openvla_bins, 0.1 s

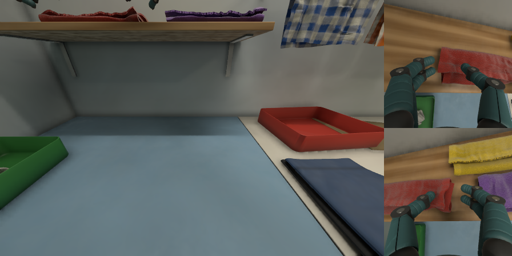R -138 -349 339, -11 32 94, 99 14 7, 48, tips 0 -33 146, 12 32 147, -12 32 147. L -402 -352 338, 12 32 94, 99 -14 -8, 48, tips 0 33 146, 12 -33 147, -12 -32 147. Base. Head 0 29. Camera 289, 0 -88 -48

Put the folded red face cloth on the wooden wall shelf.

128 129 128 128 129 126 97 128 128 128 128 128 128 128 128 128 128 128 126 127 128 128 107 128 131 128 128 125 128 128 125 128 128 128 128 128 128
